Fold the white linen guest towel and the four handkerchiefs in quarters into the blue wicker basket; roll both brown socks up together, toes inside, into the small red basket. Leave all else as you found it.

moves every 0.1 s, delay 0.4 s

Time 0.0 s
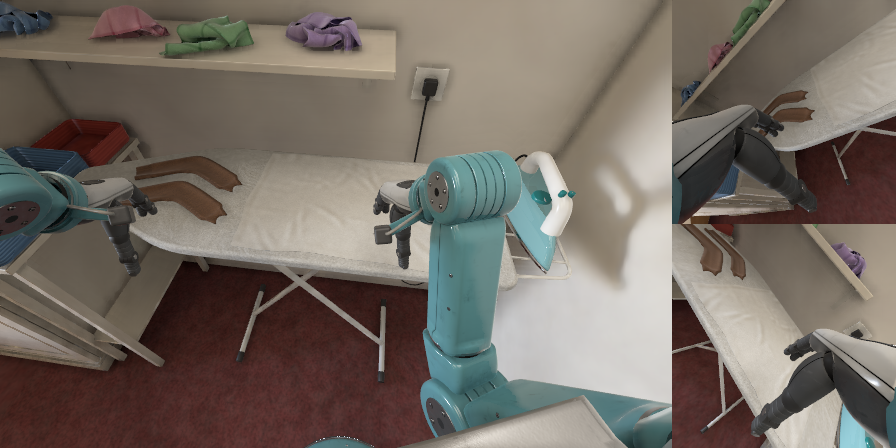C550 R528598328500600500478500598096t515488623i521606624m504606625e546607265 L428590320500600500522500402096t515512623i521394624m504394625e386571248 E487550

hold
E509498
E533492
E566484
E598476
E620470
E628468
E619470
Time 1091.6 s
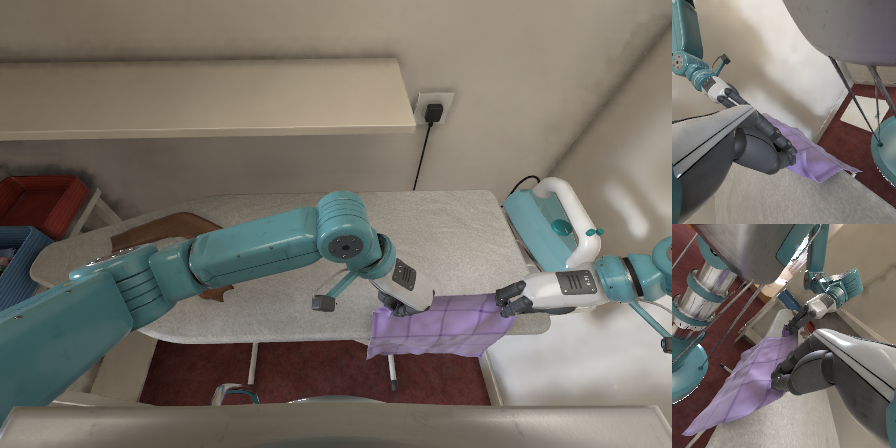C555 R577623293479597509403478506000t515541625i522549625m504548626e639542240 L530623294500600507404498528000t514459624i521452625m506452626e439586287 E500554

R501502522502500500500 L500502523502499500500
R500502523502500500500 L500501523502498500500
R500501523502500500500 L500501522502498499500
R501500521502501500500 L500501521502499499500
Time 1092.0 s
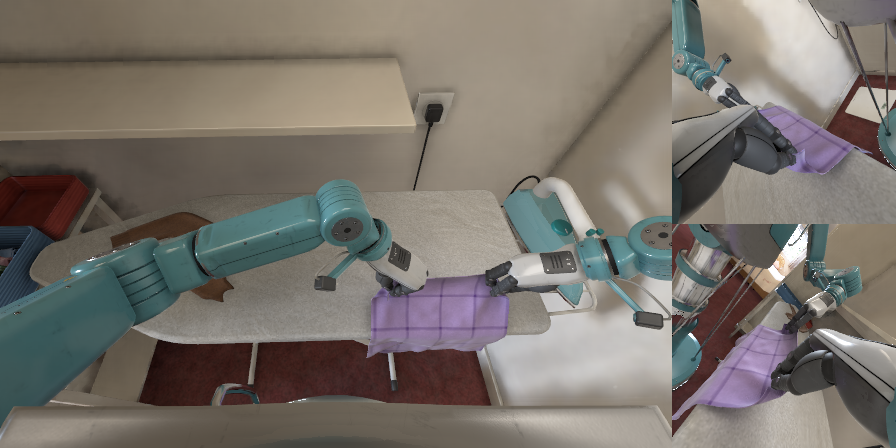C555 R577626304480597513402479506000t515541625i522549625m504548626e637548245 L530626305500599512403497526000t514459624i522452625m506452626e440585288 E500554

R501500518 L500500518502499500500
R500501513501500499500 L500500513
R500500509 L500500509
R500500505501500500500 L500500505
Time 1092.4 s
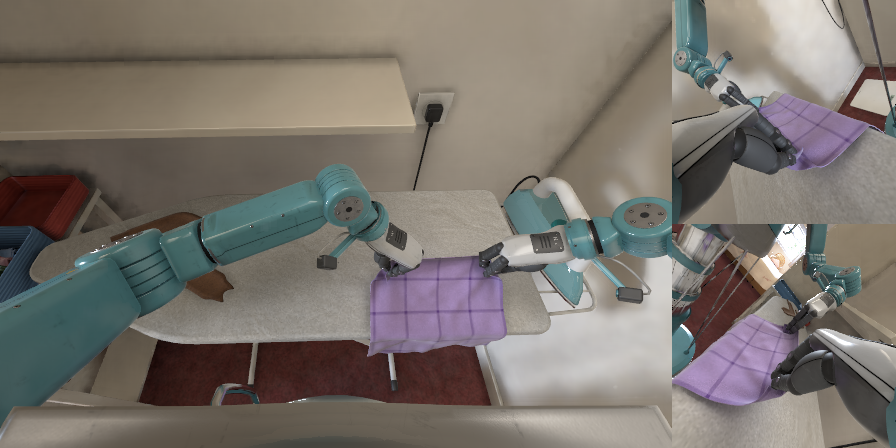C555 R577627314480597515402479505000t515541625i522549625m504548626e635553251 L530627315500599514403497523000t514459624i522452625m506452626e442583290 E500554

hold
hold
hold
hold
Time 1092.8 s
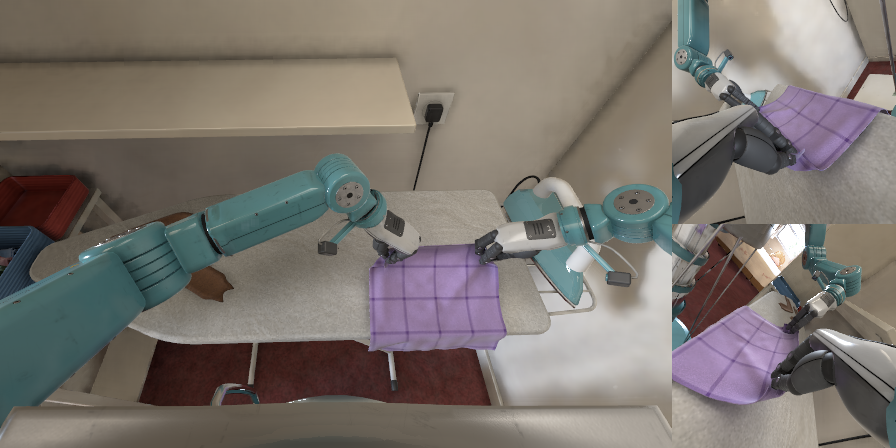C555 R577627320480597517402479505000t515541625i522549625m504548626e633556254 L530627321500599515403497523000t514459624i522452625m506452626e444581291 E500554

hold
hold
hold
hold
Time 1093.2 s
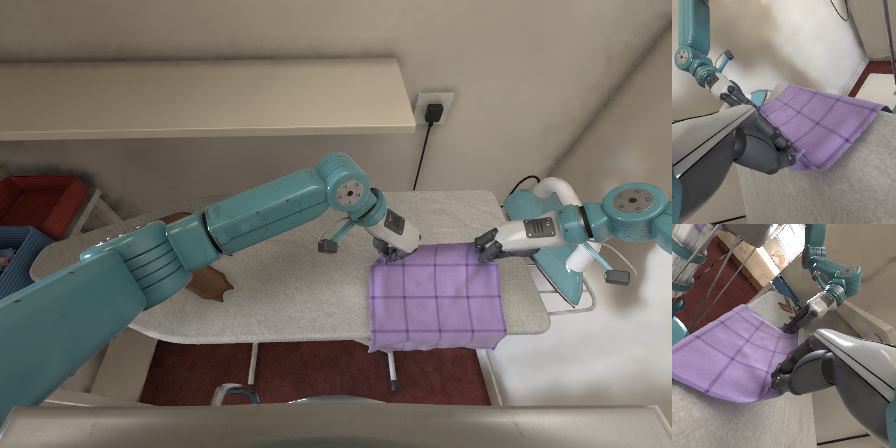C555 R577627321480596517402479505000t515541625i522549625m504548626e633556255 L530627322500599515403496523000t514459624i522452625m506452626e444581291 E500554

hold
hold
hold
hold
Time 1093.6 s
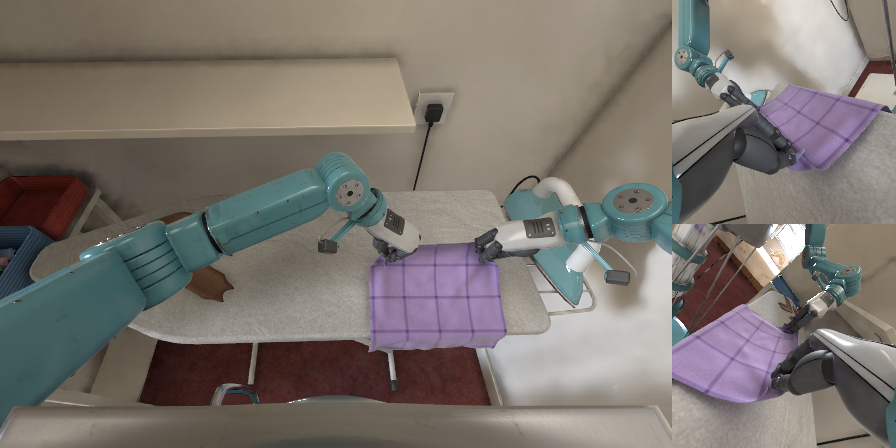C555 R577627321480596517402479505000t515541625i522549625m504548626e633556255 L530627322500599516403496522000t514459624i522452625m506452626e444581291 E500554

hold
hold
hold
hold
